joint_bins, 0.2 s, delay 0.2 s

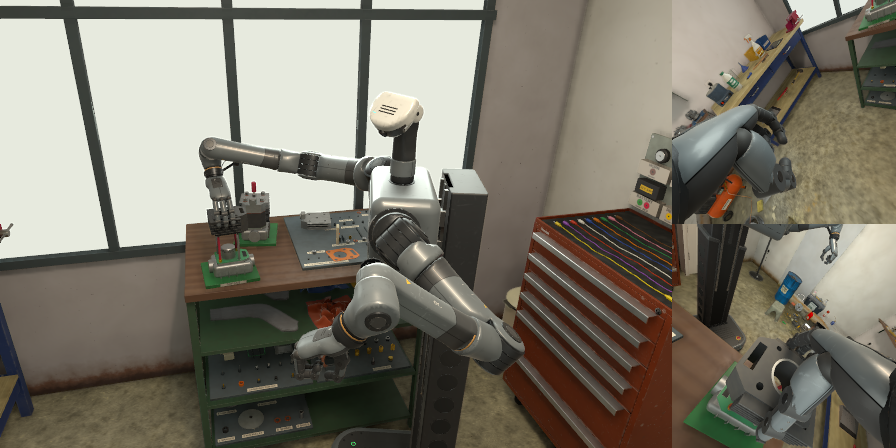R joints 67 52 -41 54 107 -110 -92, 617 -315 231, -3 -4 -100, -40 92 -2, 96, tips 17 -18 120, 30 110 121, 6 109 124, -18 108 121. L joints -48 37 78 138 99 -92 -19, 222 510 284, 0 0 -100, -98 19 0, 10, tips 18 -28 107, 26 -65 109, 6 -44 75, -13 -40 67. Torso joints 726. Camera 156 1247 957, 5 -90 -43, -100 -6 2

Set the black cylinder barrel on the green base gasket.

126 129 128 130 128 129 128 254 128 128 128 128 128 128 128 128 128 128 128 128 128 128 128 128 128 128 128 27 128 128 128 128 128 128 128 128 128 128 128 128 128
